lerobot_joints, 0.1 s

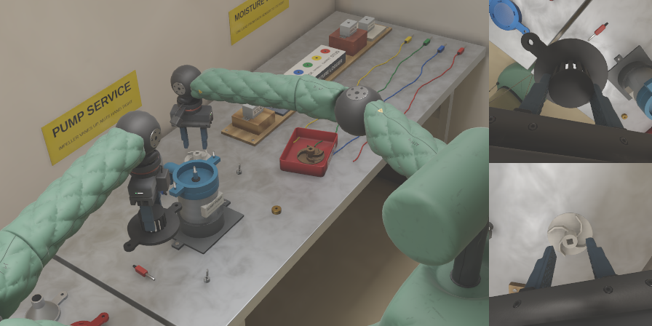R joints 93 14 -101 41 -81 85 -107, 1079 -150 59, 0 0 -100, 73 68 0, 44. L joints 113 50 -98 115 106 -92 111, 682 199 256, 0 0 -100, 73 -69 0, 55. Torso joints 511. Camera -331 654 1199, 66 -45 -60, -60 -79 -6
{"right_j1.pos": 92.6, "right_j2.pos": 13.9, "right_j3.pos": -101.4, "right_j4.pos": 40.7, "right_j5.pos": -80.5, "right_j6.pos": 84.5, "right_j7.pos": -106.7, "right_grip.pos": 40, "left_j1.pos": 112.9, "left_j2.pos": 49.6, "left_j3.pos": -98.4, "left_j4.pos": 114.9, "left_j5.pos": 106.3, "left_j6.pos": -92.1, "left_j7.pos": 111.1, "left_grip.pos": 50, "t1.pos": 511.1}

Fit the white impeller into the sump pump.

{"right_j1.pos": 92.6, "right_j2.pos": 13.6, "right_j3.pos": -101.4, "right_j4.pos": 40.1, "right_j5.pos": -80.5, "right_j6.pos": 84.7, "right_j7.pos": -107.0, "right_grip.pos": 40, "left_j1.pos": 112.9, "left_j2.pos": 49.7, "left_j3.pos": -98.4, "left_j4.pos": 114.9, "left_j5.pos": 106.3, "left_j6.pos": -92.1, "left_j7.pos": 111.0, "left_grip.pos": 41, "t1.pos": 511.2}
